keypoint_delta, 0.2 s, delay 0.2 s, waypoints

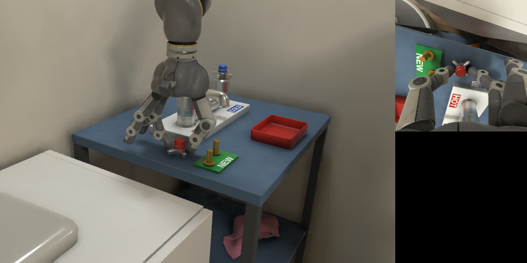R -24 335 759, 0 100 0, -95 0 32, 32, tips 0 -28 176, 30 102 173, 0 27 179, -30 102 173. Base. Camera 369, 2 38 92, 100 -4 0

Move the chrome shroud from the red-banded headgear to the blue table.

R501471500511500496488500504t500491500i500516490m500509500r500519487 B500500500
